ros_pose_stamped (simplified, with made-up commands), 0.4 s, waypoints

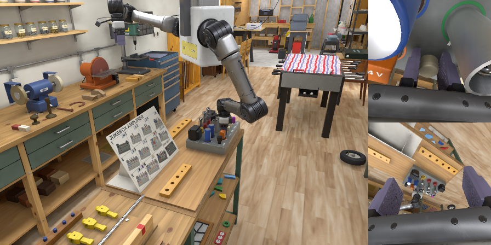R 415 -171 628, 0 0 -100, 0 -100 0, 94. L -111 46 89, 0 0 -100, -50 -87 0, 28. Base. Camera 624 1345 808, -32 -86 -41, -93 36 -2
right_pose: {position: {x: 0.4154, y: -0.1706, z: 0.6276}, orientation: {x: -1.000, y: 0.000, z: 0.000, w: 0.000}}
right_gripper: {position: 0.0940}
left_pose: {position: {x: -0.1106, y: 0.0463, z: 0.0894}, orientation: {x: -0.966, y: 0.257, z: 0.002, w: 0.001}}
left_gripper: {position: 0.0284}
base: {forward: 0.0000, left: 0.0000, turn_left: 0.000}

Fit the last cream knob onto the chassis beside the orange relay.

right_pose: {position: {x: 0.4154, y: -0.1703, z: 0.6271}, orientation: {x: -1.000, y: 0.000, z: 0.000, w: 0.000}}
left_pose: {position: {x: -0.1106, y: 0.0463, z: 0.0924}, orientation: {x: -0.966, y: 0.257, z: 0.002, w: 0.001}}
left_gripper: {position: 0.0424}
base: {forward: 0.0001, left: 0.0001, turn_left: 0.000}
